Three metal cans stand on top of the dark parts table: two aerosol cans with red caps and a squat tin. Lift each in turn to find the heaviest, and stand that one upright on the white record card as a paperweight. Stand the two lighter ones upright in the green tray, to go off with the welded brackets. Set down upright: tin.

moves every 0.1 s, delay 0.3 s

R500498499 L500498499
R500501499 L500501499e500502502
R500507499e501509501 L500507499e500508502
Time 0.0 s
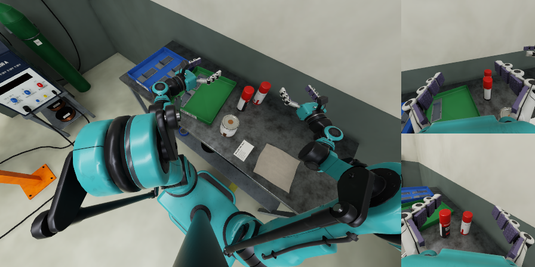C565 R606625366484507598599505516116e568555247 L510612385575507566566490425116e475546264

R500516499e501518502 L499516498e499516503
R500524499e503525503 L499524499e499522505
R499529499e504529504 L499529499e498525508
R499529498e503529503 L500529499e499526507
R499527498e502528502 L500527498e499526504
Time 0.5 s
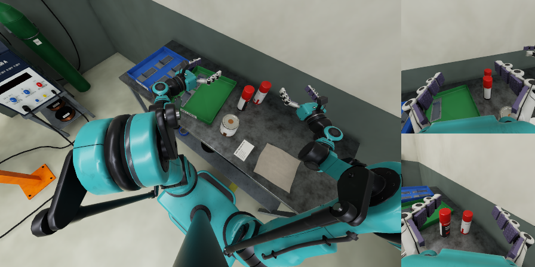C565 R606626366484507598599506516116e568555247 L510612386575507565566490425116e475546265

R500524498e501527501 L500524498e500526501
R500524498e501527501 L499524498e500526501
R500523499e500526500 L499523499e500526499
R499518499e498524497 L499518499e501526494
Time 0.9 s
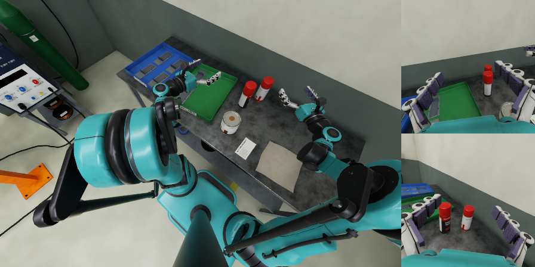C565 R606627366484507598599506516116e569556248 L510613385575507566566490425116e475547267

Re497516497 L500510499e501518493
R499502498
hold
hold
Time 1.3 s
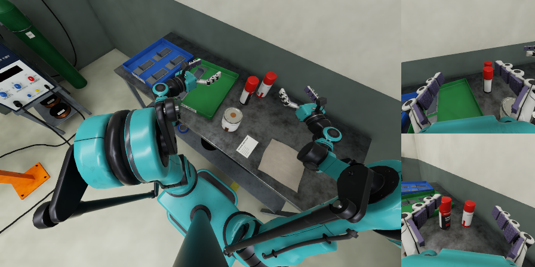C565 R606626366484507598599506516116e568555247 L509612385575507565566490425116e475547265

hold
hold
R500502505497500499486 L488498498500497500500
R500506511492500498500 L475498499500494500500
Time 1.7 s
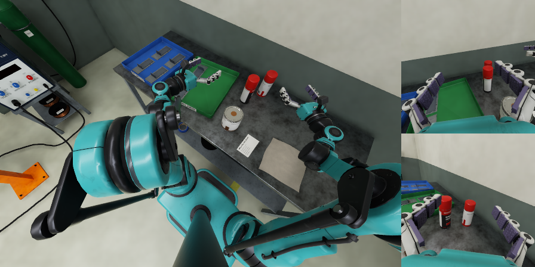C565 R606625366484507598599506516116e568554247 L510612385575507566566490425116e475546264

R501512520487499497500 L457498499500490500500
R501516526483499496500 L446499500500487500500
R501519531480499495500 L437499500500484500500
R501520533478499494500 L433499500500482500500
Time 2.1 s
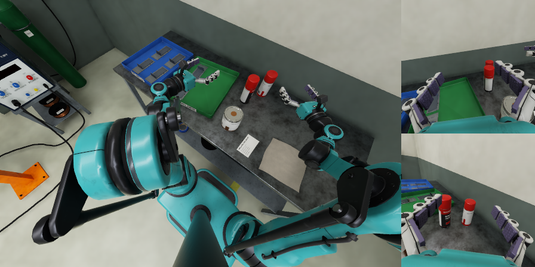C565 R606626368484510598599505516108e567554247 L506612385573507568568490427116e476546263

R501521533477499494500 L430498499500482500500
R502521532477499494500 L429498499501482500500
R502521532477499494500 L429498500501482500500
R502520533477499494500 L430499500500481500500
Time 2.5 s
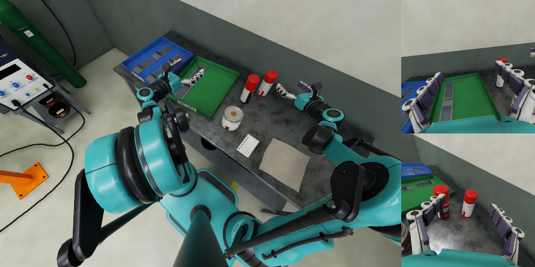C565 R606634379483536592599503517102e566556252 L484612386559507580581490442116e481547261

R502520532478499494500 L431499500500481500500
R501519530479499495500 L434499499500482500500
R501515525482499495500 L444499499500485500500
R501511519486500496500 L456498499500488500500
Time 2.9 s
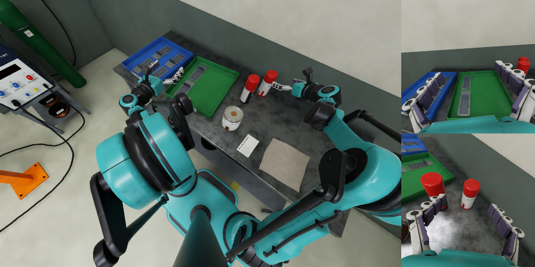C565 R607641390485558580598502518102e567559258 L462611386544507590590490457116e482547263

R501507512491500497500 L474498499
R501504506495500499500 L487498498
R500501502
hold
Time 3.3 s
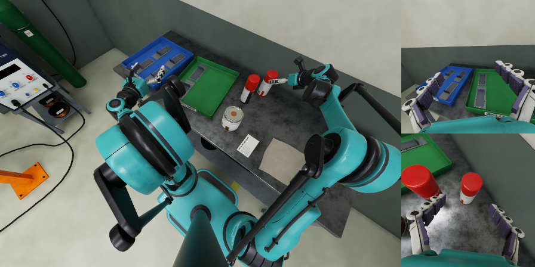C565 R608647400488576563598500519102e569568270 L441612386526507596596489475116e481546267

hold
R500498499
hold
hold
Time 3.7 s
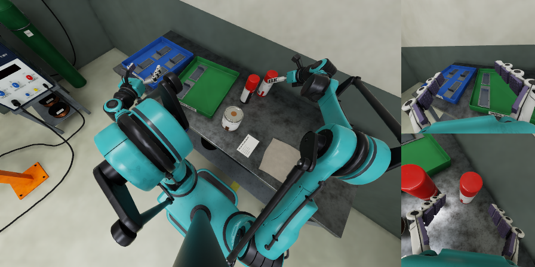C565 R608648401488578561598500519102e569569271 L439612386524507597597490477116e480546268

hold
R501497498 L501497498
R501497497 L501496497
hold
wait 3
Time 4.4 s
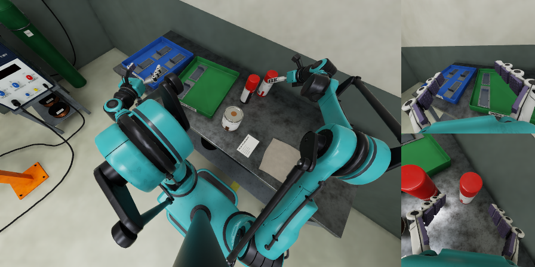C565 R608648401488578561598500519102e569569271 L439611386524507597597490477116e481546267

R498507506
R497518514
R495533526
R494543534
R494546536
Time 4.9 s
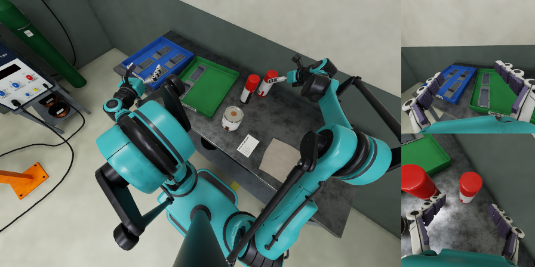C565 R608648402488578561598500519102e570569271 L439611386524507597597489477116e481546267

R494542532
R495531524
R497521515
R498510508
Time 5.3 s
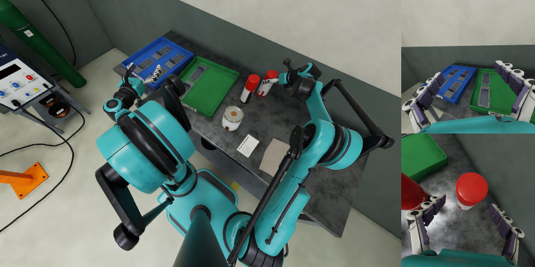C565 R606664414488578561598500519102e572584284 L439611385524507597597490477116e481546266

hold
hold
R500498498500500499460
R500498498500500500460
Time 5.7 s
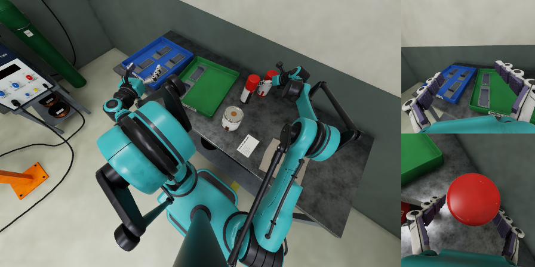C565 R605672419488578561598500519102e573590288 L439611385524507597597490477116e481546266

R500498498500500500460
R500498499500500500460
R500498499500500500470
hold
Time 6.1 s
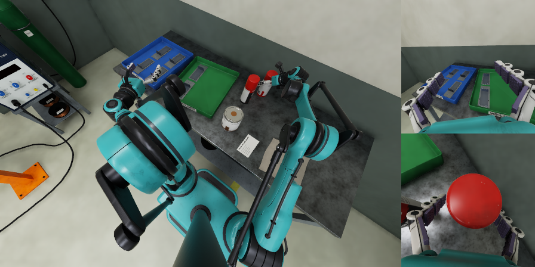C565 R605672420488578561598500519098e572590288 L439611385524507597597490477116e481546267

R500497499
R500487499
R500474499
R500464498
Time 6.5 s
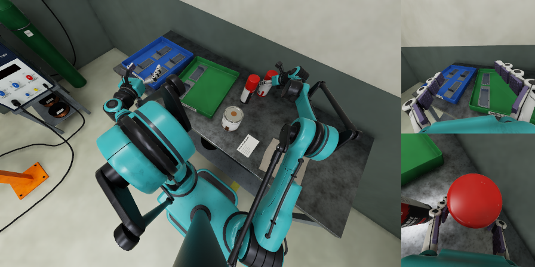C565 R605672420488578561598500519064e572590288 L439611385524507597597490477116e481546267

R500462497
R500472498
hold
hold
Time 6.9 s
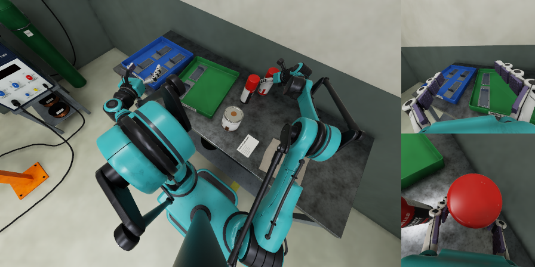C565 R604664420488579561598500519064e572586286 L439611385524507597597490477116e481546266

hold
hold
hold
hold
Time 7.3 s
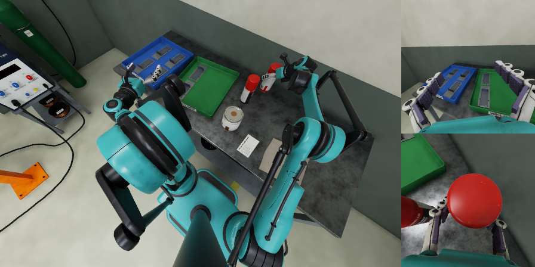C565 R605659420488578561598500519064e571585285 L439611385524507597597490477116e481546267

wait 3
R500507498
R500516498
R501525498
R501527498
R501523498
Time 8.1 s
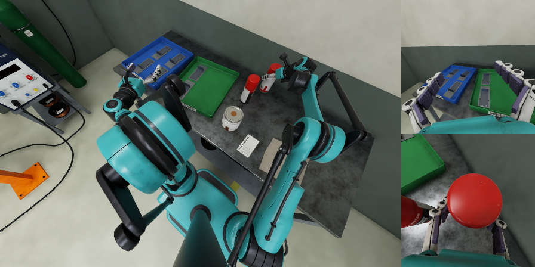C565 R605662420488578561598500519064e572586286 L439611385524507597597490477116e481546267

R500516498
R500507498
hold
hold
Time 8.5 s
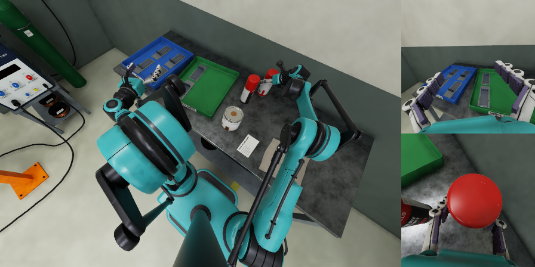C565 R605670420488578561598500519064e572589287 L439611385524507597597490477116e481546266

hold
R500500499500500500537
hold
hold
hold
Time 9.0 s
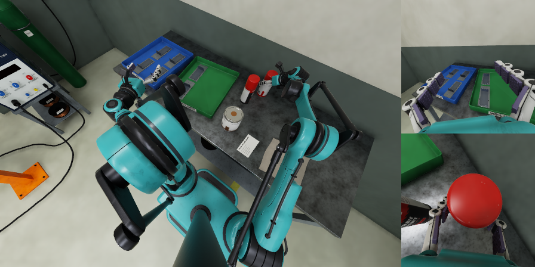C565 R605672420488578561598500519064e573590288 L439611385524507597597490477116e481546267

hold
hold
R500496497
R502487490
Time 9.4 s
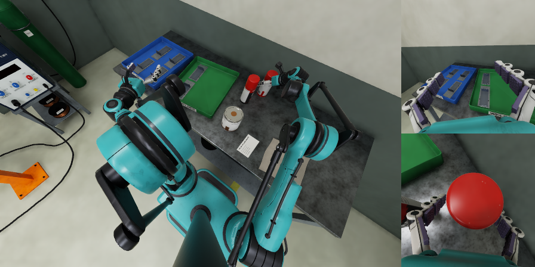C565 R605672420488578561598500519101e573590288 L439611385524507597597490477116e481546267

R503475481
R506461470
R506451462
R502447457
R494448455
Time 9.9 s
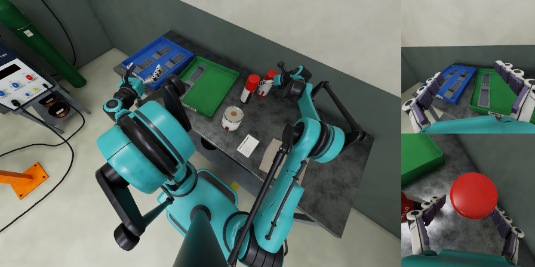C565 R605666415488578561598500519101e572583283 L439611385524507597597490477116e481546266

R478455457
R464464460499500500500
R449476466
R442486472498500500500
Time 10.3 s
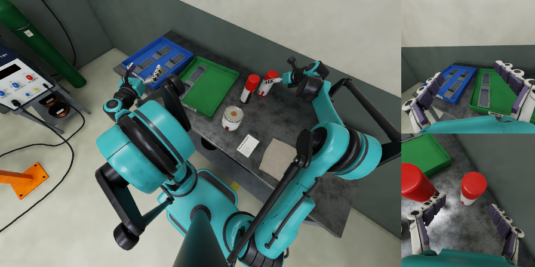C565 R604649400488578561598500519101e567567270 L439611386524507597597490477116e481546267

R443493479
R450497483
R466498489499500500500
R480498493
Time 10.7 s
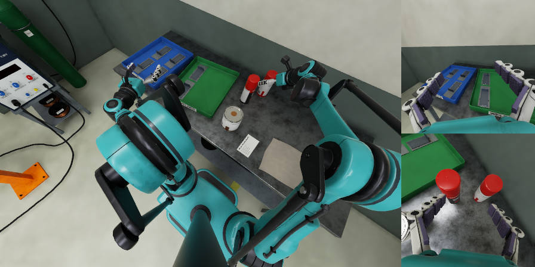C565 R586643390489579560598500518101e558557259 L439611386524507597597489477116e481546267

R492498496
hold
hold
hold
